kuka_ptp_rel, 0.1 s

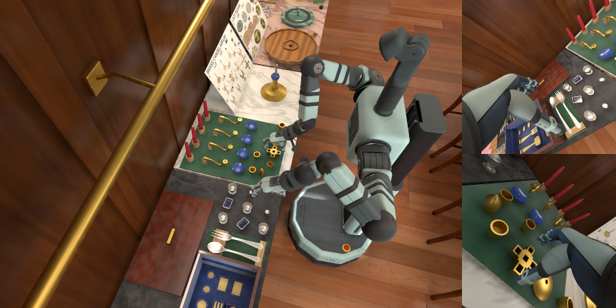R joints 120 -13 44 119 55 25 41, 425 -24 67, 1 0 -100, 100 -9 1, 80, tips 13 -7 104, 20 85 106, 5 85 105, -8 34 56. L joints 170 70 47 115 83 -11 -50, 423 370 355, 0 0 -100, -100 -1 0, 81, tips 13 10 103, 18 -89 104, 3 -89 105, -11 -90 102. Torso joints 718. Base. Camera 437 887 1344, 12 -55 -83, -98 -19 -2

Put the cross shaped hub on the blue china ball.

R: PTP_REL {A1 -2.58, A2 0.82, A3 0.06, A4 -1.12, A5 0.83, A6 1.39, A7 -1.10}
R: GRIP(79.6)
L: PTP_REL {A1 -0.02, A2 0.05, A3 -0.01, A4 0.13, A5 -0.03, A6 0.07, A7 0.09}
